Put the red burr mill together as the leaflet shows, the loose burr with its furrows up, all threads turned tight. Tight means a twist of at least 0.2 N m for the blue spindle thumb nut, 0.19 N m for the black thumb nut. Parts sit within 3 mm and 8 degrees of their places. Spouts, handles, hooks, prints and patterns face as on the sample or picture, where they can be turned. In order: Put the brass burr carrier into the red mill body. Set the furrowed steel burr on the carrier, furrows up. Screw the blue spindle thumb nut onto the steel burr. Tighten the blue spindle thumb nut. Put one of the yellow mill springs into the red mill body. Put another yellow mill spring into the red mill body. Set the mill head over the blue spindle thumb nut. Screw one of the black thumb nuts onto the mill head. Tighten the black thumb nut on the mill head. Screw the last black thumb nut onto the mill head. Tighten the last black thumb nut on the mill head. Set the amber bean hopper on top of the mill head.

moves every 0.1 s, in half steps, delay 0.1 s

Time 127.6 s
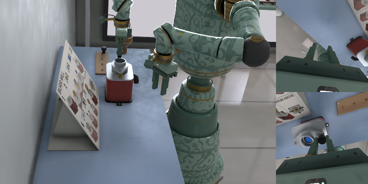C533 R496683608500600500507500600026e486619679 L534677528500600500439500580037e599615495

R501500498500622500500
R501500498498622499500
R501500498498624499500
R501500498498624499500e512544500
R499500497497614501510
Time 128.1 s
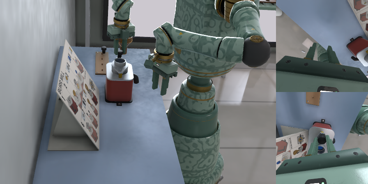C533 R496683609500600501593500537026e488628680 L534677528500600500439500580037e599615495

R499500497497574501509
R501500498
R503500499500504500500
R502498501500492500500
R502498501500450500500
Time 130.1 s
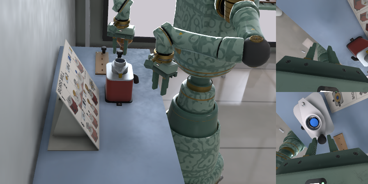C533 R496683608500600500400500494035e486607677 L534677528500600500439500580037e599615495

R500498500500376500500
R500498500500378500500
R502500501500378500500
R502500501500376500500
R502500501502376501500
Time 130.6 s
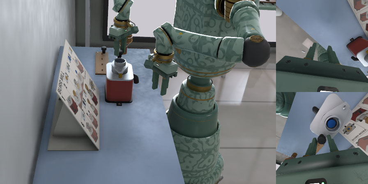C533 R496683608500600500452500412035e486603676 L534677528500600500439500580037e599615495

R500498500502376501500
R500498500501378498500
R500498500501386498500
R500498500500426500500
hold
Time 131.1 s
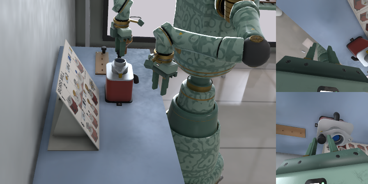C533 R496683608500600500553500415035e487598673 L534677528500600500439500580037e599615495

R502500501500496500500
hold
R502500501500508500484
R500500500500550500500
R500500500500596500500
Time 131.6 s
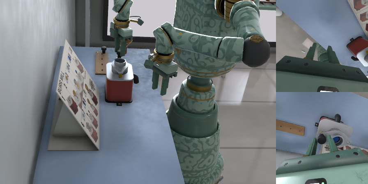C533 R496683608500600500545500411026e487598673 L534677528500600500439500580037e599615495

R501498498500618500500
R501498498500624500500
R501498498499624502500
R501498498499624502504e495528511
R501498498497624501500
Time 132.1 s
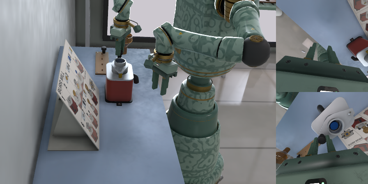C533 R496683608500600501451501413026e486601675 L534677528500600500439500580037e599615495

R501498498497624501500
R501498498497624501500
R501498498497624501500
R501498498497624501500
R499498497499624502500
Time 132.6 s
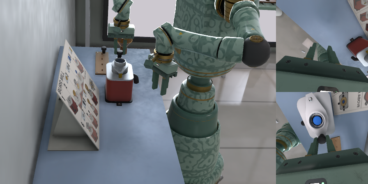C533 R496683608501600501402501518026e485610677 L534677528500600500439500580037e599615495

R499498497499624502500
R499498497499624502500
R499498497499624502500
R499498497499624502500
R499498497499624502500
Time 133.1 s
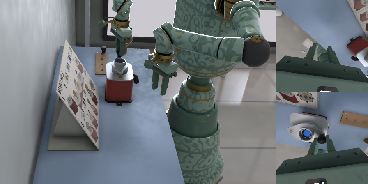C533 R496683608501600500463500593026e486616679 L534677528500600500439500580037e599615495

R498498499499624502500
R498498499499624502500
R498498499499624502500
R498498499500624500500
R498498499500624500500
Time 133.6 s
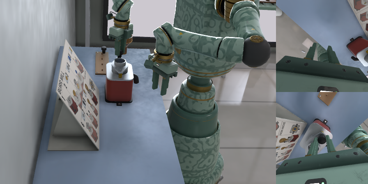C533 R496683608500600500567500574026e487624680 L534677528500600500439500580037e599615495

R498498499500624500500
R500500500500456500500
hold
hold
hold
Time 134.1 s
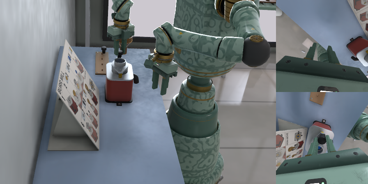C533 R496683609500600500578499563026e487626680 L534677528500600500439500580037e599615495

hold
R503500499500506500500
R503500499500514500500
R503500499500514500500
hold
hold
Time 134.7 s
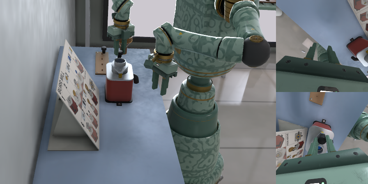C533 R496683609500600501581499559026e487626680 L534677528500600500439500580037e599615495

R501500498500502500510
R501500498500502500509
hold
R502498501
hold
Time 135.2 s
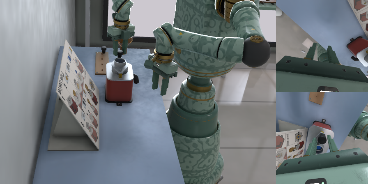C533 R496683608500600501582499558035e487627680 L534677528500600500439500580037e599615495

R502490501
R500482500
R500470500
R500464504500496500500
R494466529499480502500
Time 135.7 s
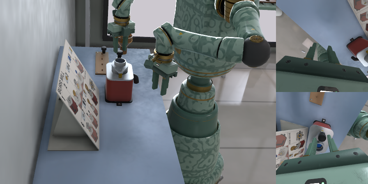C533 R496679608500600501582499558035e487624680 L534677528500600500439500580037e599615495

R485474554499460502511
R477496580500442500500
R472520595500430500500
R472538600501426498500
R473548598501428498500
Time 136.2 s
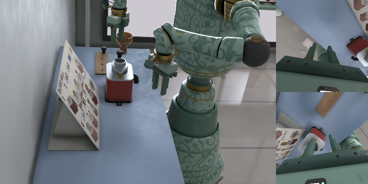C533 R491678626500600499547501588046e486619696 L534677528500600500439500580037e599615495

R472552595500428500500
R472552595500428500500
R472552595502428501500
R471552597502428501500
R472552595502428501500
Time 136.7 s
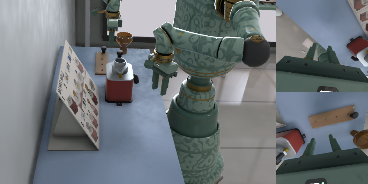C533 R484692652500600500484500599046e493619719 L534677528500600500439500580037e599615495

R472552595500430500500
R472552595500428500500
R472550595500428500500
R472548591501432503500
R477546584501438503500
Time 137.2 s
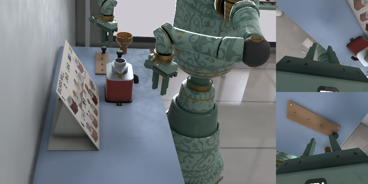C533 R477706677501600500427501569046e503619735 L534677528500600500439500580037e599615495

R482534564502452501500
R487520541500468500500
R494510517500484500500
R499502506
hold
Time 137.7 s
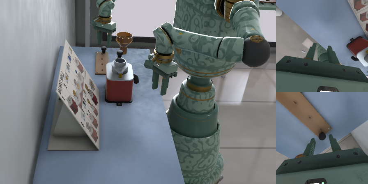C533 R473712689501600500409501542046e507619741 L534677528500600500439500580037e599615495

hold
R502510501
R502524501
R502530501
R500526500
R500516500
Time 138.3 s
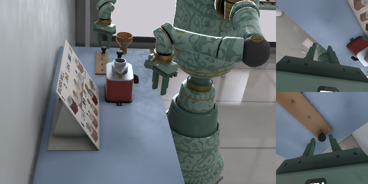C533 R474717690501600500410500543046e506622739 L534677528500600500439500580037e599615495

R500506500499500502473
R502502501
R502500501
hold
R500496500
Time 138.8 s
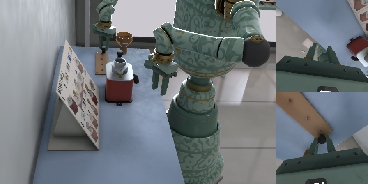C533 R474719690500600500410500543025e507622739 L534677528500600500439500580037e599615495

R500478500
R500458496500498500500
R502444473500482500500
R504440444501464498500e476472478
R505446419503446499500
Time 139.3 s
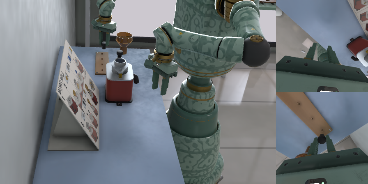C533 R474708684500600500405500531025e505618739 L534677528500600500439500580037e599615495

R504454402502436501500
R507460394500430500500
R507462394498430499500
R507460394500430500500
R508460395500430500500
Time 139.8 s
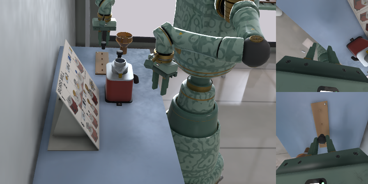C533 R475698660500600500403500476025e495614725 L534677528500600500439500580037e599615495

R514458396500430500500
R521454398500430500500
R526452401500430500500
R529452403498430499500
R529452403498432499500
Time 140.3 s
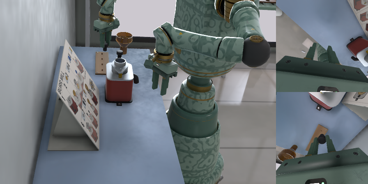C533 R479687632500600501437500422025e486607702 L534677528500600500439500580037e599615495

R529452403500432500500
R530454401500430500500
R533458400500430500500
R537468401500428500500
R543478400498426499500
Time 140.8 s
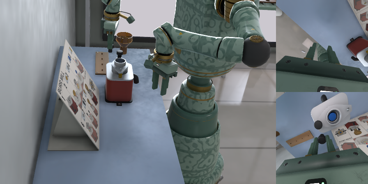C533 R486675606500600501496501400025e486599678 L534677528500600500439500580037e599615495

R547490400497426501500
R550500404499430502500
R542516425500442500500
R530528448498460499500
R513528475497480501500
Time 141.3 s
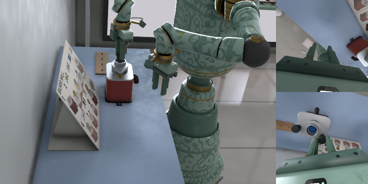C533 R497675582500600501553501415025e493599653 L534677528500600500439500580037e599615495

R503518495
R499510502
hold
R500500500
hold
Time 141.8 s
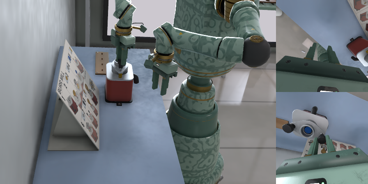C533 R498679580500600500557500418025e495602650 L534677528500600500439500580037e599615495

hold
R502502504
R504506505
R502508504
R501508503
R498506499
R497504498
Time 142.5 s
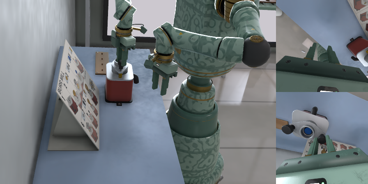C533 R498681581500600500557500418025e494603650 L534677528500600500439500580037e599615495

R498502499
R500502500
R500504500500500500504
R500506500
hold
hold
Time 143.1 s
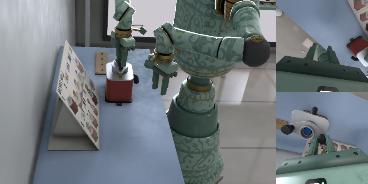C533 R498682581500600500557500418025e495604649 L534677528500600500439500580037e599615495

hold
hold
R502502497
R503500495
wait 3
R502498497499546502500
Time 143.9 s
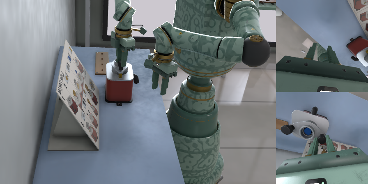C533 R498682581500600500557500418025e495603649 L534677528500600500439500580037e599615495

R500498496499594502500
R500498496500616500500
R498498496500618500500
R498498496499618502500
R498498496499618502500
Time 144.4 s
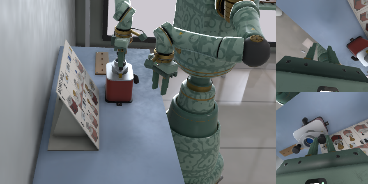C533 R498682581500600500476500403025e494605650 L534677528500600500439500580037e599615495

R498498496497618501500e496520507
R498498496497618501500
R498498496497618501500
R498498496497618501500
R498498496499620502500
